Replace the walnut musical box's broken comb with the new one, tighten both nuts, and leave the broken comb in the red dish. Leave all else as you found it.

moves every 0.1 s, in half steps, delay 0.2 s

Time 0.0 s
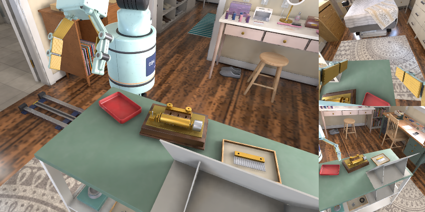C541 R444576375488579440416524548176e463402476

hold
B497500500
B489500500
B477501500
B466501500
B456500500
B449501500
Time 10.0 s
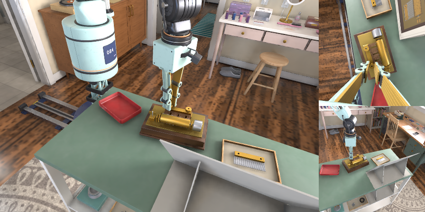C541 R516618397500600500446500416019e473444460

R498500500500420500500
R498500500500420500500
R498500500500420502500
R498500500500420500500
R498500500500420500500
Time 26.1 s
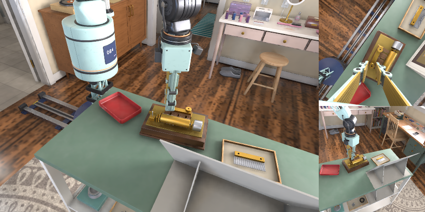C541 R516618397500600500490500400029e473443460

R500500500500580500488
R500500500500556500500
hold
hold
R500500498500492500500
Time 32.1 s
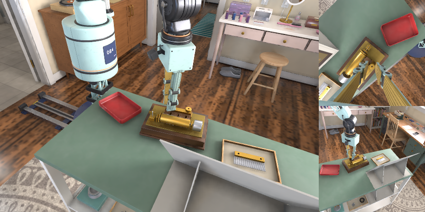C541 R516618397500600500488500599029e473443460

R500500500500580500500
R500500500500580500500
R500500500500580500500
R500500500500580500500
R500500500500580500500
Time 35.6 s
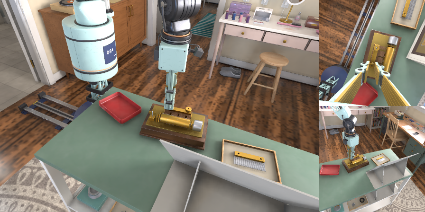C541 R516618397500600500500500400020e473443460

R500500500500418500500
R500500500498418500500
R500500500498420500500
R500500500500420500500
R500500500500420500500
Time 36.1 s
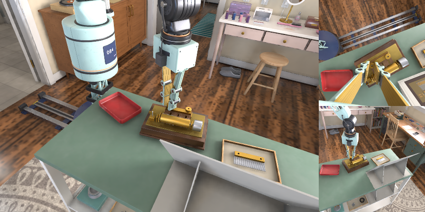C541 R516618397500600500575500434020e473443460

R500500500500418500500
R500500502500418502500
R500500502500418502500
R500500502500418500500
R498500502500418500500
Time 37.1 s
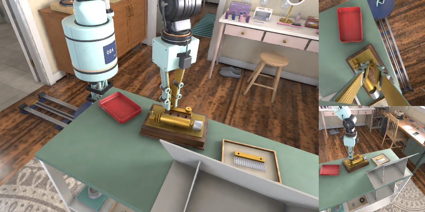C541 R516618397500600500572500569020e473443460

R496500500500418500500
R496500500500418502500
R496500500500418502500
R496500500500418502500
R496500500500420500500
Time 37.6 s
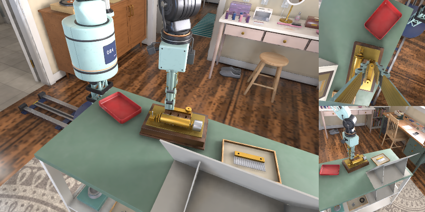C541 R516618397500600500502500600020e473443460

R496500500500420502500
R496500498498420502500
R496500498498420502500
R496500498500418500500
R496500498500418500500
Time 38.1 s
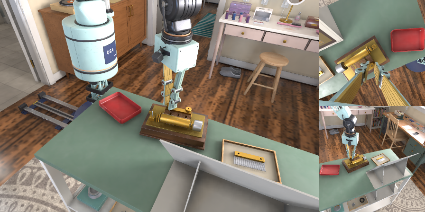C541 R516618397500600500432500574020e473443460

R496500498498418502500
R498500498498418502500
R498500498498418500500
R498500496500418500500
R498500496498428502510
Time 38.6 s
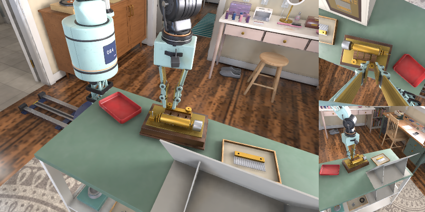C541 R516618397500600501400500504020e473443460

R498500496498450502509
R498500498498476500500
R500500500500498500500
R500500500500522500500
R500500500500552500500
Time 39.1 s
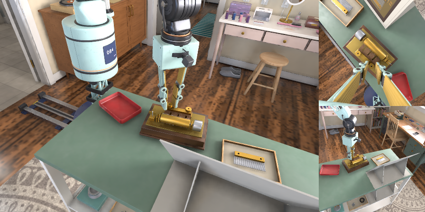C541 R516617397500600500405500469029e473443460

R500500500500574500500
R500498500500580500500
R500500500500580500500
R500500500500580500500
R500500500500580500500
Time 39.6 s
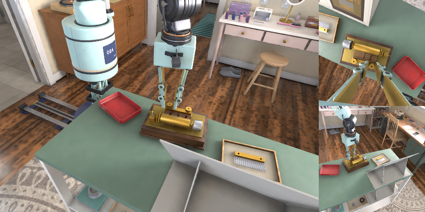C541 R516617397500600500404500529029e473443460

R500500500500580500500
R500500500500580500500
R500500500500580500500
R500500500500580500500
R500500500500580500500
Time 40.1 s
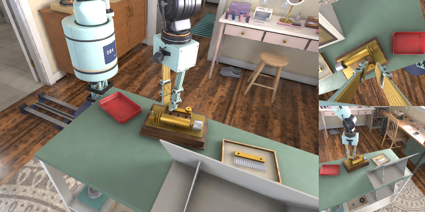C541 R516617397500600500451500587029e473443460

R500500500500580500500
R500500500500578500500
R500500500500578500500
R500500500500580500500
R500500500500580500500
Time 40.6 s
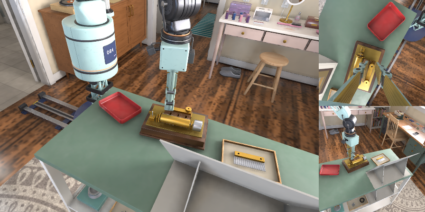C541 R516617397500600500525500597029e473443460

R500500500500580500500
R500500500500580500500
R500500500500580500500
R500500500500578500500
R500500500500578500500
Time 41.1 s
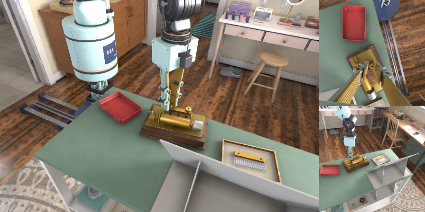C541 R516617397500600500585500553029e473443460

R500500500500580500500
R500500500500580500500
R500500500500580500500
R500500500500580500500
R500500500500580500500
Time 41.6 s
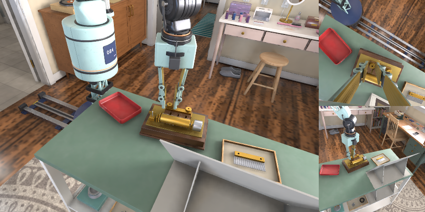C541 R516617397500600500598500480029e473443460

R500500500500578500500
R500500500500578500500
R500500500500578500488
R500500500500554500500
R500500500500518500500
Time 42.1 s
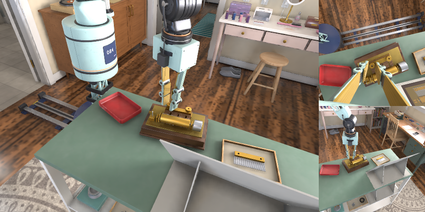C541 R516617397500600500553500415022e473443460

R500500500500474498500
R500500500500440498500
R500500500500422500494
R500500500498418502500
R500500500498420500500
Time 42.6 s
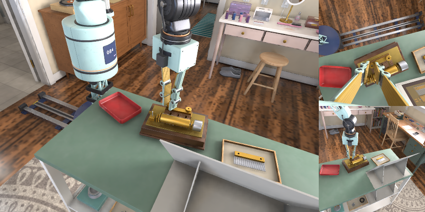C541 R516617397500600500578500437021e473443460

R500500502500420500500
R500500500502420500500
R500500502500420500500
R498500502500420500500
R498500502500420502500
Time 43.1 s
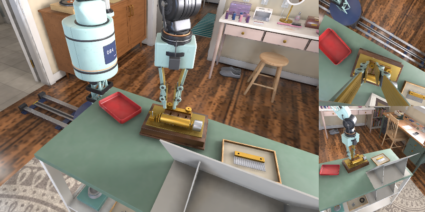C541 R516617397501600500600499509021e473443460

R498500502502418502500
R498500502500418502500
R498500502500420500500
R498500502500420500500
R498500500502420502500
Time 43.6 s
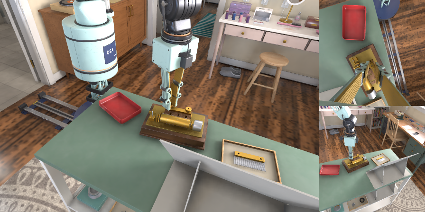C541 R516617397501600499565500576021e473443461

R496500500500420502500
R496500500500420502500
R496500500500420500500
R496500500500420502500
R496500500498420502500
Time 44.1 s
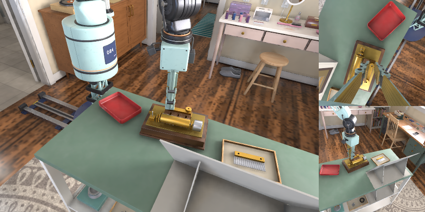C541 R516617397501600500494500600021e473443460

R496500500498418502500
R496500498500418500500
R498500498502420500500
R498500498500420500500
R498498498498428502500
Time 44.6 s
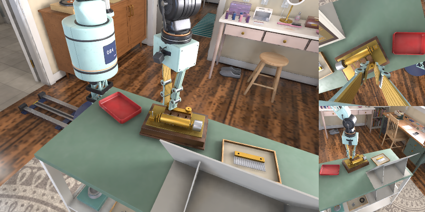C541 R516617397500600501426500567021e473443460

R498498498498446500500
R498496498500460500500
R498496498500464500500
R498496498500464502500
R498496498500464502500
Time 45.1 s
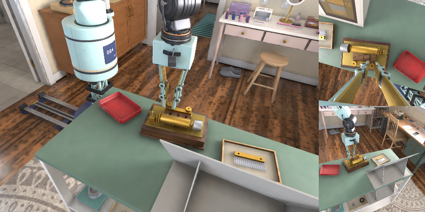C541 R516617397500600500403500523021e473443461

R500498500500472500500
R500498500500486500500
hold
hold
hold
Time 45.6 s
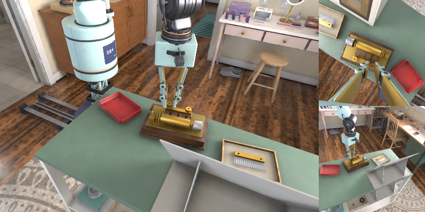C541 R516616397500600500400500502021e473443461

R500494500500514500500
R500486502500530500500
R496482504500550500500
R489484505500566500500
R483490506500574500500
R479496508500574500500
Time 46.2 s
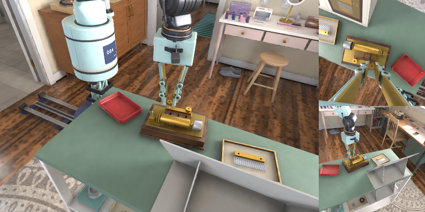C541 R515613397500600500405500531021e471440463

R477500510500574500500
R474500513502574500500
R474500513502574500500
R475502511500574502500
R479506508500576502500
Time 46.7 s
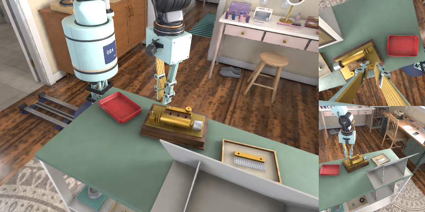C541 R509613400501600500448500585021e467437464

R485510504502576502500
R490516503502574502500
R496522504500574500500
R498522502498574500500
R500522500500568500500
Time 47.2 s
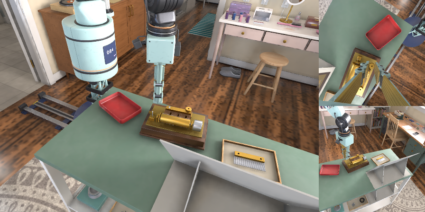C541 R505616402500600500524500597021e467438462

R500528500500542500500
R500532500
R500528500
R500516500498502500510
R500506500498502500508
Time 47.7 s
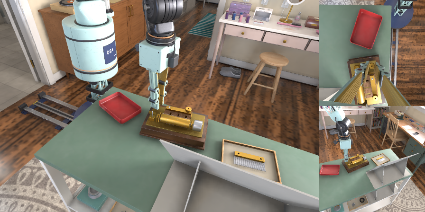C541 R504623402500600500554500584021e469442459

hold
hold
R500500500
hold
hold
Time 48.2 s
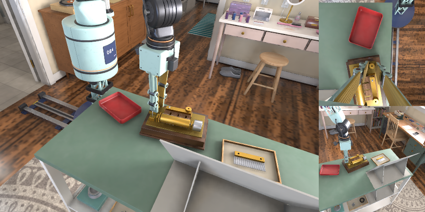C541 R505624402500600499555501584029e469443459

R500484500500504500503
R500468500500514500500
R500458500500538498500
R500460500502560500500
R506462499502572500500
R515464496500574500500
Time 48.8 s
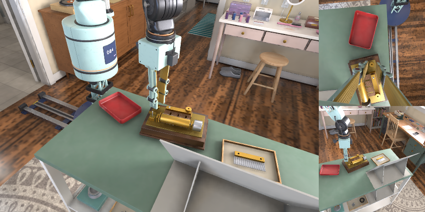C541 R504617402500600500575500566032e467438463

R515476494500574500500
R515488494502574500500
R519498494502576500500
R525500493500576500500
R527502491500574500500
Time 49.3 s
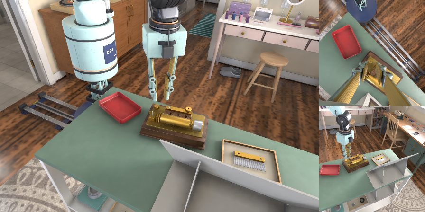C541 R508611400500600500600500509032e467437465

R529502491500574500500
R529502489500576500500
R529502489498576498500
R527500489498576498500
R527502491498574498500
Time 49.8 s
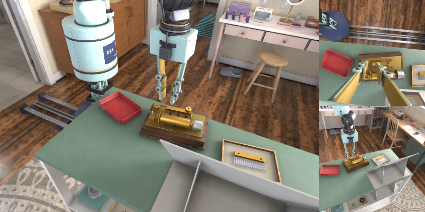C541 R516611398499600500580501441032e472440463

R529502491500574500500
R529502491500576500500
R531502489498576498500
R529500491498576498500
R527502491500574500500
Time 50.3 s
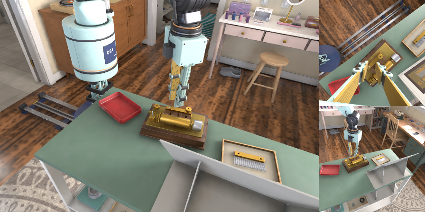C541 R523612395499600500521501402032e476443462

R529502489500574500500
R527504491498572498500
R525502493498564498500
R519500494498548498500
R513500495500532500500
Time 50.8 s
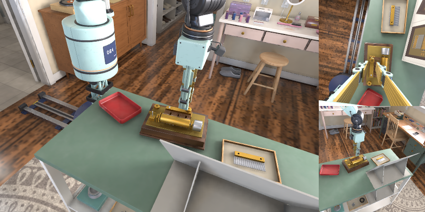C541 R531612393500600500453500412032e480447461

R506500499500516500500
hold
hold
hold
hold
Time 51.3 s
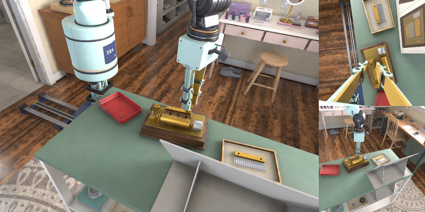C541 R533612392500600500436500423032e481448461

R500510498
R500518498
R500524500
R500520502
R500514500
